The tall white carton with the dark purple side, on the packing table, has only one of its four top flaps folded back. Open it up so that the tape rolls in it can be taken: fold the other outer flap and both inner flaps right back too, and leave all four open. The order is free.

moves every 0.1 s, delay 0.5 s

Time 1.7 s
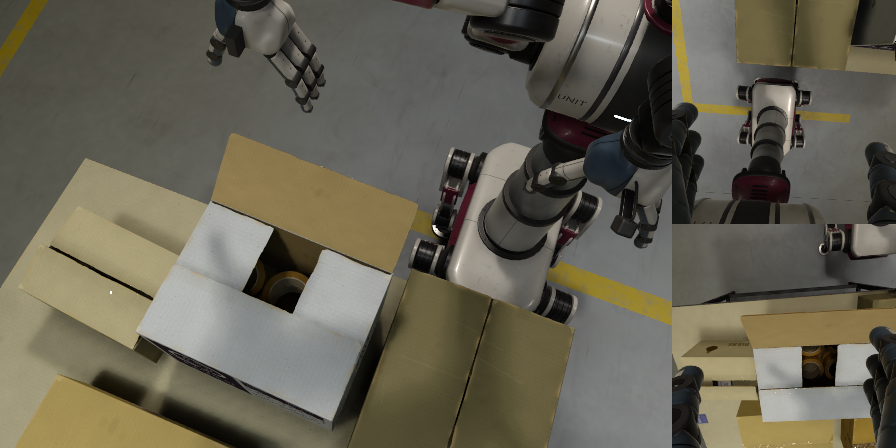C567 R476665375500600500593500463126t500425645i523574647m500574647r477574647e553627373 L584673329500600500407500538126t500576645i523426647m500426647r477426647e662629326

hold
Re501495506
Re503487516
Re503483523
Re502483526
Re500484527
R502501498500502499500t500506500i500494500m500494500r500494500e500487523
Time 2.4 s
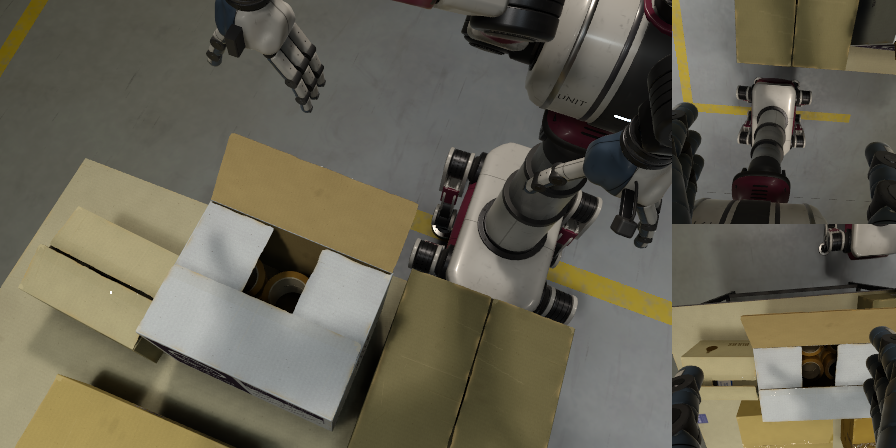C567 R476665375500600500593500463126t500425645i523574647m500574647r477574647e553627373 L584673329500600500407500538126t500576645i523426647m500426647r477426647e662629326

R506504495499505498500t500512500i500488500m500488500r500488500e502494510
R511508491498510496500
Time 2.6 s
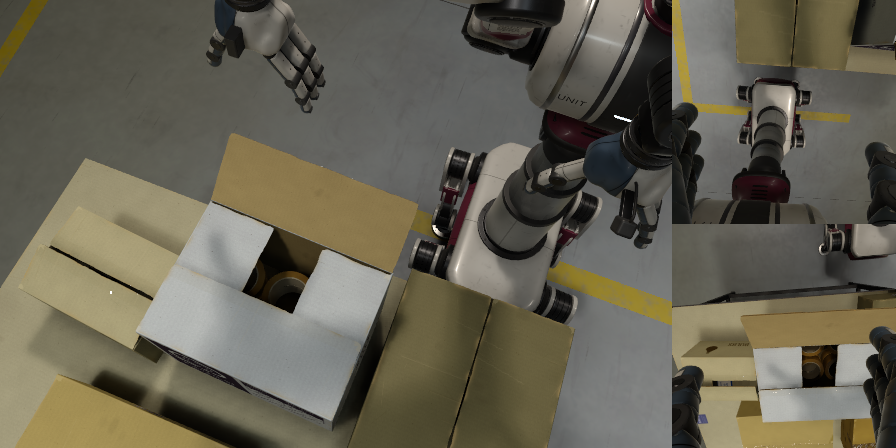C567 R476665375500600500593500463126t500425645i523574647m500574647r477574647e554624376 L584673329500600500407500538126t500576645i523426647m500426647r477426647e662629326

R516511487497514495500t500509499i500490499m500490499r500490499
R518512484496516494500t500507499i500489499m500489499r500489499
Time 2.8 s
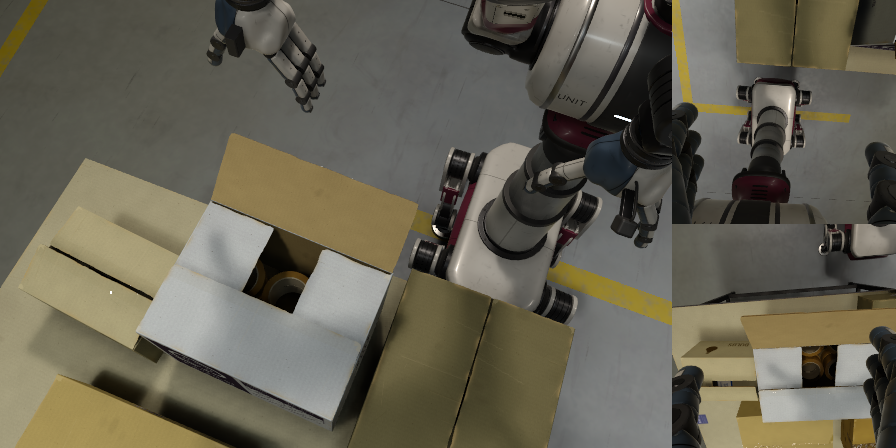C567 R476665375500600500593500463126t500425645i523574647m500574647r477574647e554621382 L584673329500600500407500538126t500576645i523426647m500426647r477426647e662629326

R518512482495517494500t500506500i500489500m500489500r500489500
R516512481495517494500t500506500i500488500m500488500r500488500
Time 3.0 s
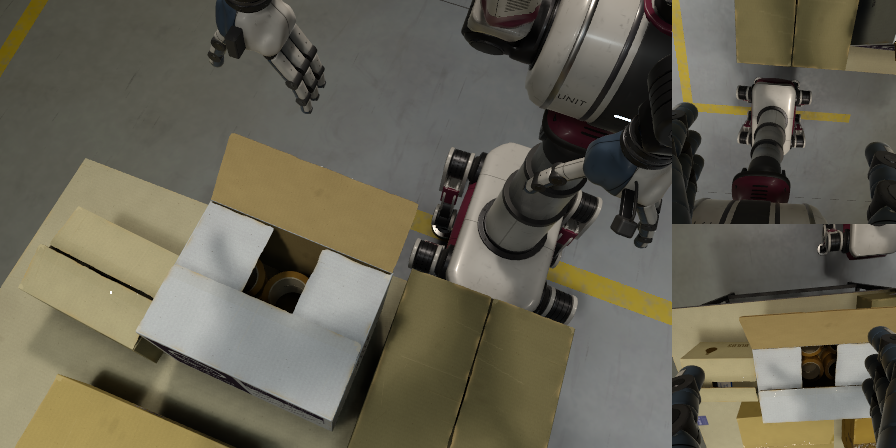C567 R477666374501600500591499459120t500430646i523568647m500568647r477568647e554617387 L584673329500600500407500538126t500576645i523426647m500426647r477426647e662629326

R514512479495517494500t500507500i500487500m500487500r500487500
R513512478495517494500t500508500
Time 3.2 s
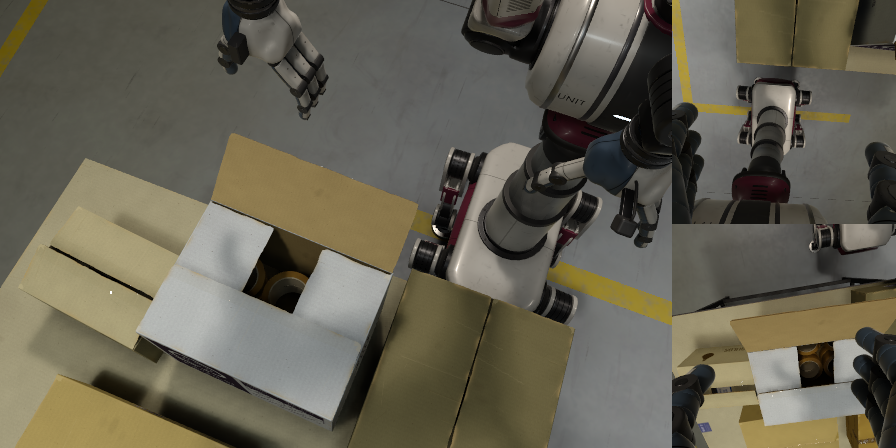C567 R480667372504600498588496453109t500435645i523562647m500562647r477562647e555618387 L584673329500600500407500538126t500576645i523426647m500426647r477426647e662629326

R512512477494517495500t500509500i500495500m500495500r500495500
R510512477494517496500t500510499i500497500m500497500r500497500
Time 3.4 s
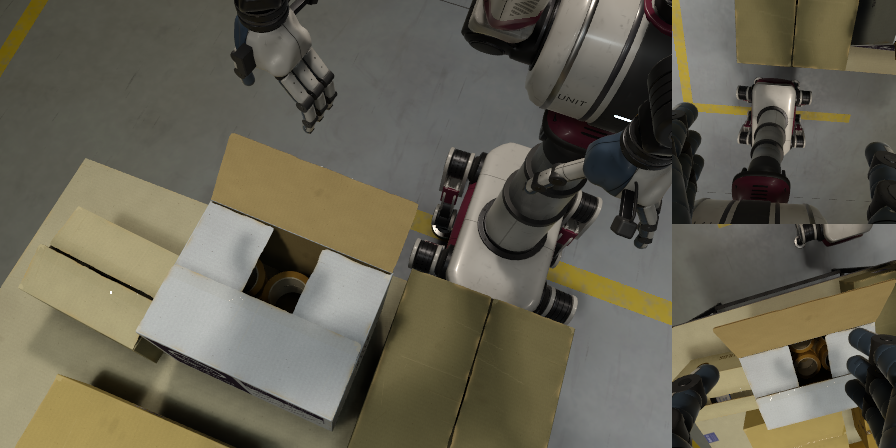C567 R484670369508600495581491443100t500439645i523556646m500556646r477556646e557619384 L584673329500600500407500538126t500576645i523426647m500426647r477426647e662629326

R508511477494517496500t500510499
R507511476493517496500t500503500i500496500m500496500r500496500
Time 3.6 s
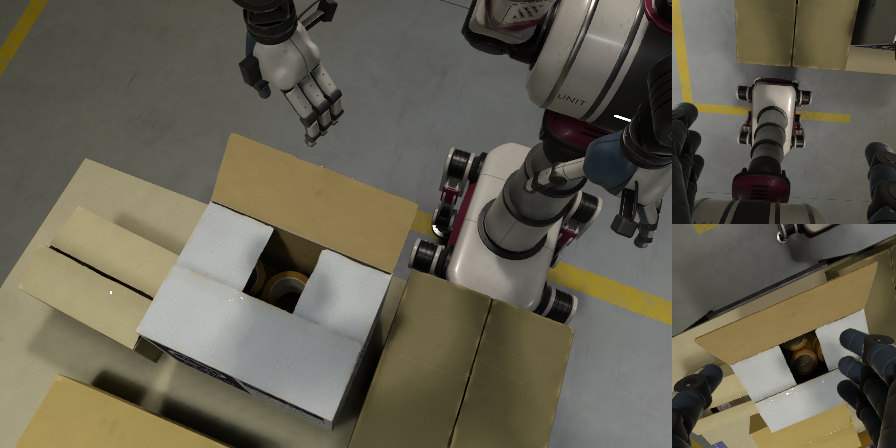C567 R487673365511599490573485433090t500442645i523549647m500549647r477549647e559620382 L584673329500600500407500538126t500576645i523426647m500426647r477426647e662629326

R505511476493517496500i500499500m500499500r500499500
R503511476493517497500t500502500i500499500m500499500r500499500
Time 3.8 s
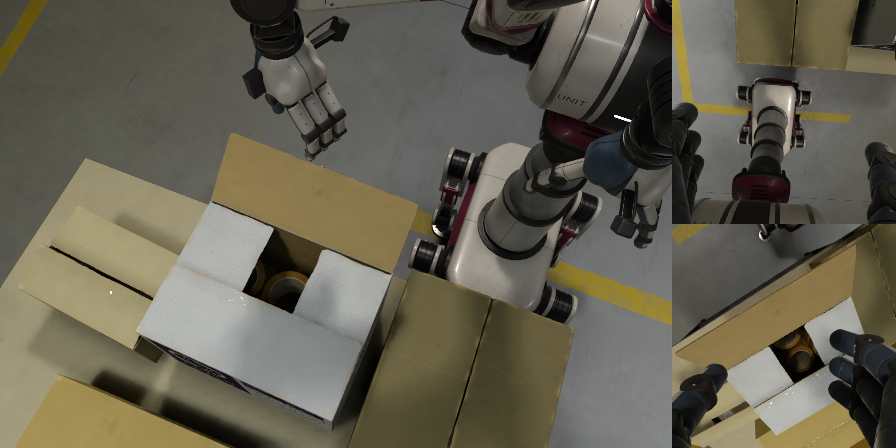C567 R490675360513598485563480425080t500446645i523543646m500543646r477543646e560621380 L584673329500600500407500538126t500576645i523426647m500426647r477426647e662629326

R500511476493517498500t500512499i500496500m500496500r500496500e507504494
R499511476492517498500t500504500i500501500m500501500r500501500
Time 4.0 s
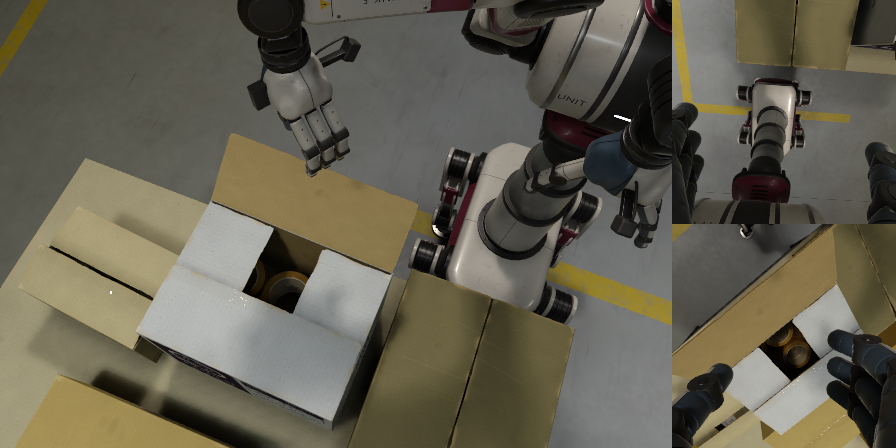C567 R492678354514597479553475419074t500451645i523542646m500542646r477542646e562622378 L584673329500600500407500538126t500576645i523426647m500426647r477426647e662629326

R497511478492517498500t500502500
R495510478493517499500e506501499
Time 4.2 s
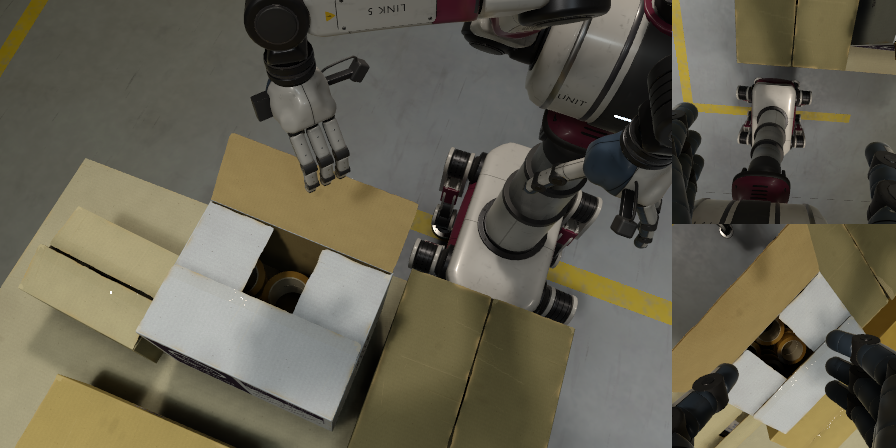C567 R493680349513595473541470414069t500454645i523540646m500540646r477540646e564623376 L584673329500600500407500538126t500576645i523426647m500426647r477426647e662629326

R494510478493517500500e505497504
R493510480492518500500e505496505
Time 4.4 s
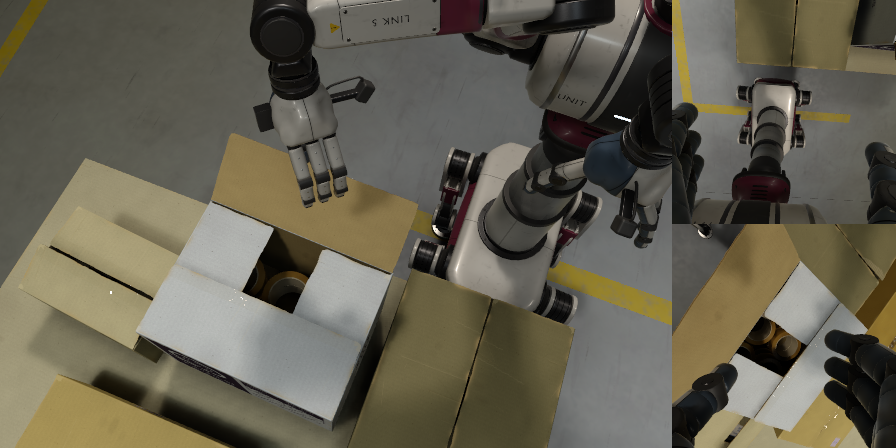C567 R494683344511593466529465411069t500454645i523540646m500540646r477540646e565624374 L584673329500600500407500538126t500576645i523426647m500426647r477426647e662629326

R491510482492518501500e504497504
R489509482492517502500e502497504
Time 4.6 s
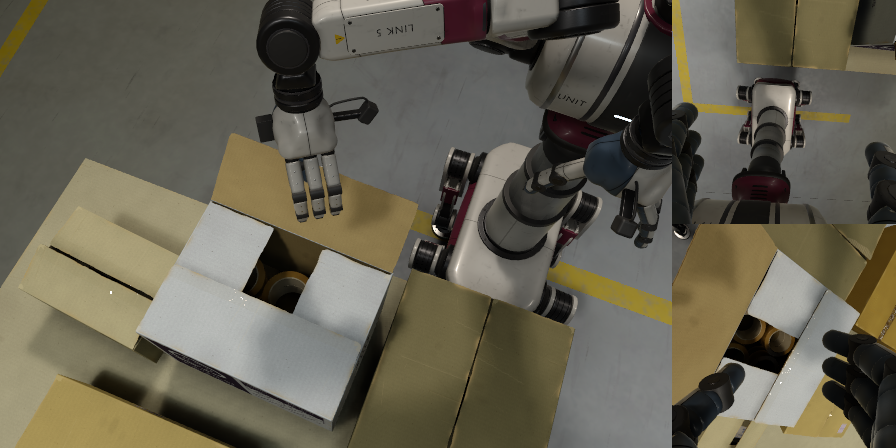C567 R493685339508591460517459410062t500459645i523539646m500539646r477539646e567625373 L584673329500600500407500538126t500576645i523426647m500426647r477426647e662629326

R488509483493517502500e502498502
R487510485493517502500e503501498
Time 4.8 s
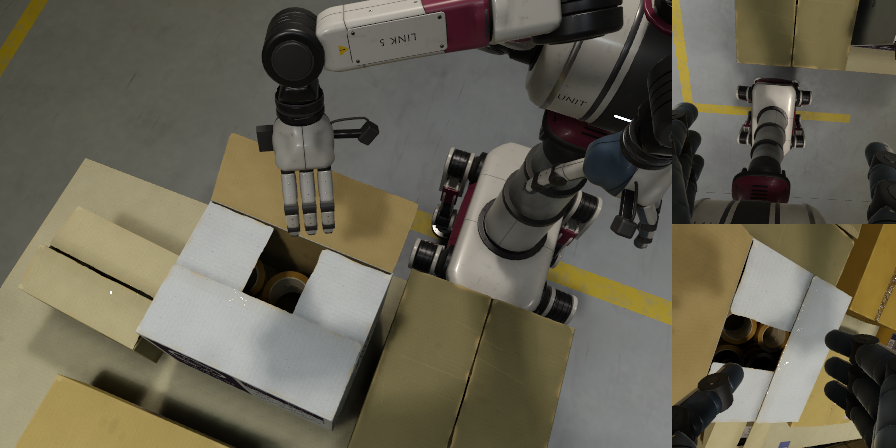C567 R492687334503589455506455411065t500458645i523540646m500540646r477540646e568626372 L584673329500600500407500538126t500576645i523426647m500426647r477426647e662629326

R485510487493517503500e502501499
R484509489493517503500e500499501
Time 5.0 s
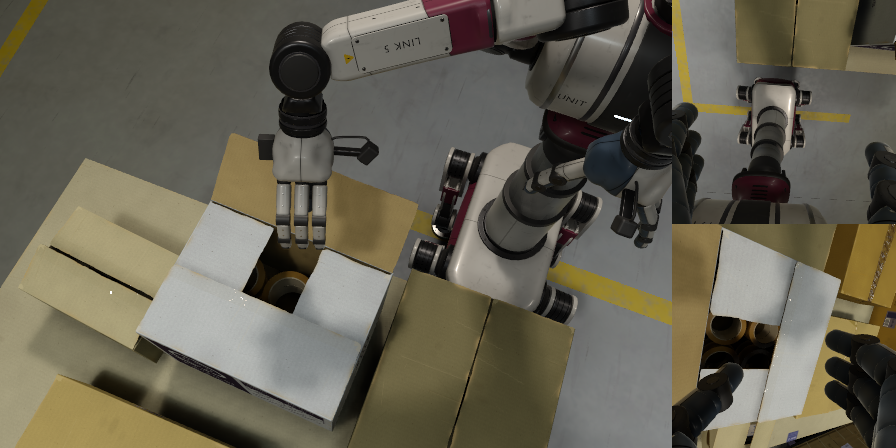C567 R490689329497586450494450414065t500458645i523541646m500541646r477541646e568625373 L584673329500600500407500538126t500576645i523426647m500426647r477426647e662629326

R484509491493517503500e499498503
R484509493493517504500e498498503
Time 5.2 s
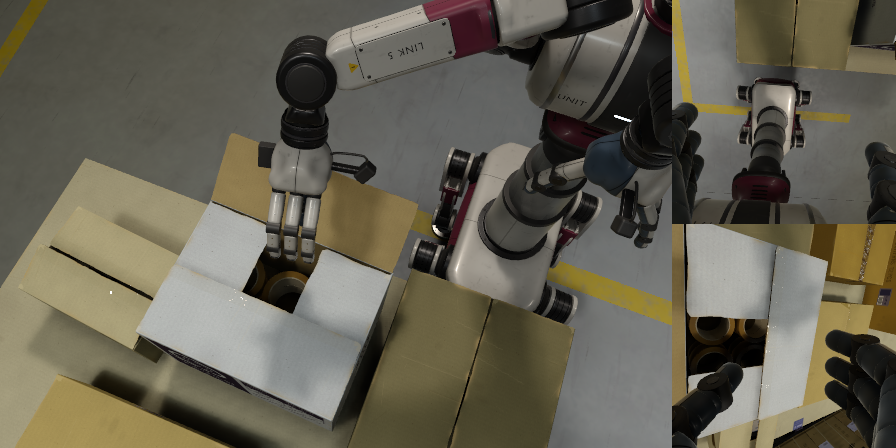C567 R487691325490584446484445418065t500458645i523541646m500541646r477541646e569625373 L584673329500600500407500538126t500576645i523426647m500426647r477426647e662629326

R483509495494517505500e498498503
R484508497495517505500e496497504
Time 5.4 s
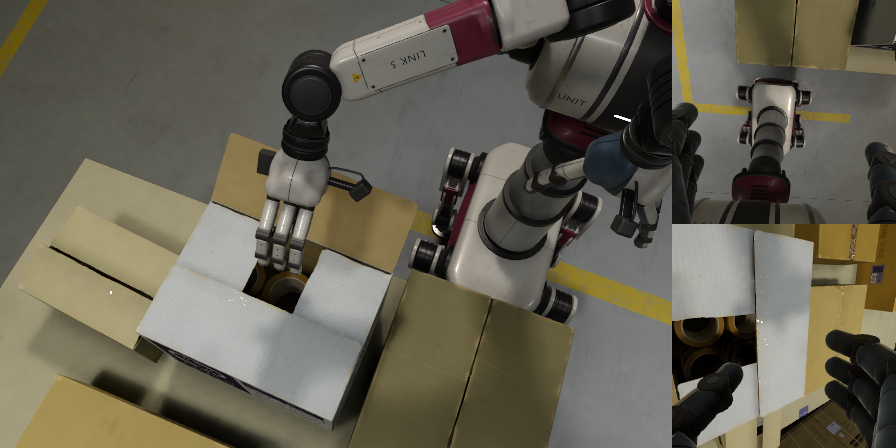C567 R484693322482581444475441423065t500458645i523541646m500541646r477541646e569625373 L584673329500600500407500538126t500576645i523426647m500426647r477426647e662629326

R487506499496514504500e494496506
R491504501497510503500e494496506
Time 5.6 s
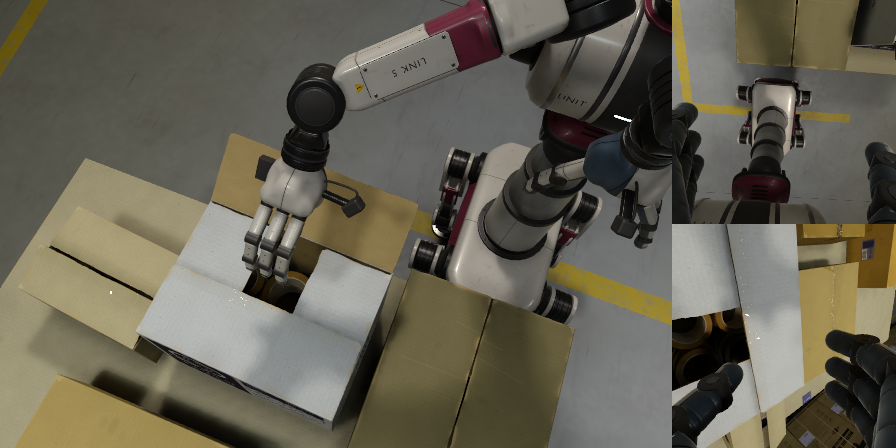C567 R481695320473577443466437430065t500458645i523541646m500541646r477541646e569625373 L584673329500600500407500538126t500576645i523426647m500426647r477426647e662629326

R495502501
hold
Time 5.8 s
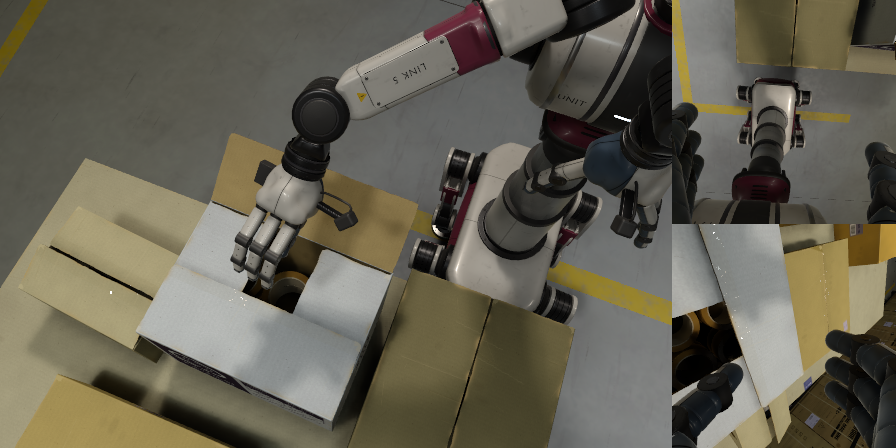C567 R477697318464574443460432438065t500458645i523541646m500541646r477541646e568624374 L584673329500600500407500538126t500576645i523426647m500426647r477426647e662629326

hold
hold
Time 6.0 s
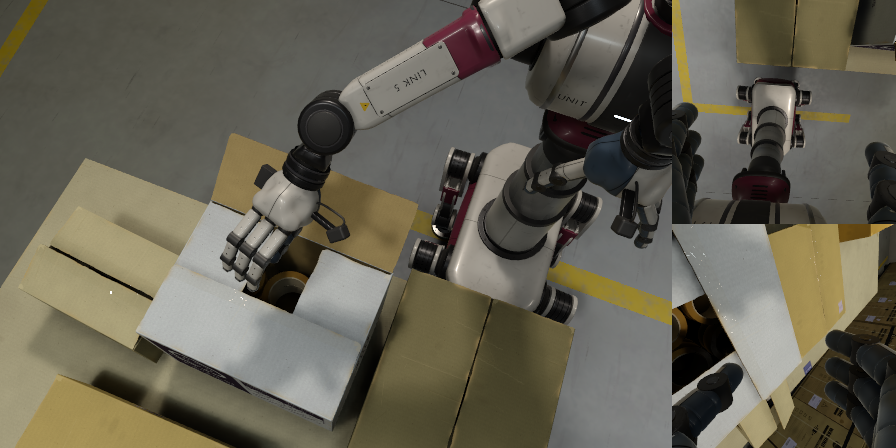C567 R473699318455570445455429446065t500458645i523541646m500541646r477541646e568624374 L584673329500600500407500538126t500576645i523426647m500426647r477426647e662629326

R499512497
R497525495
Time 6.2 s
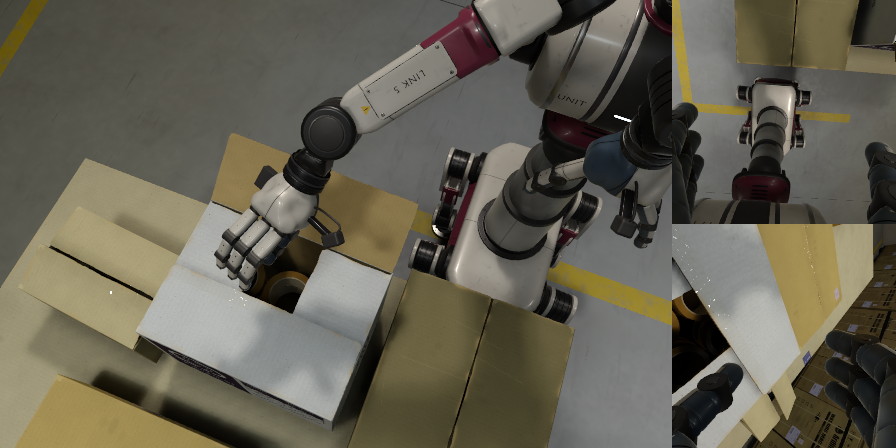C567 R472700318450569447453427450065t500458645i523541646m500541646r477541646e566623376 L584673329500600500407500538126t500576645i523426647m500426647r477426647e662629326

R496535493
R496539492
R497538494
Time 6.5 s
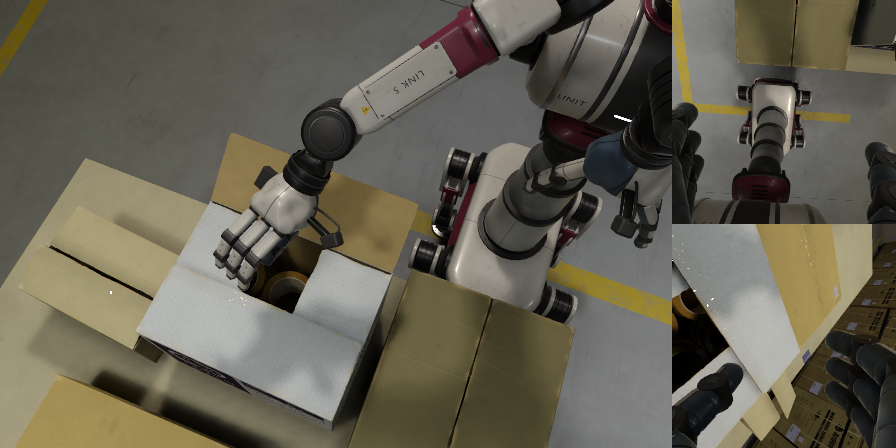C567 R472700318450568447453427450065t500458645i523541646m500541646r477541646e566623376 L584673329500600500407500538126t500576645i523426647m500426647r477426647e662629326

R498535495
R499530495
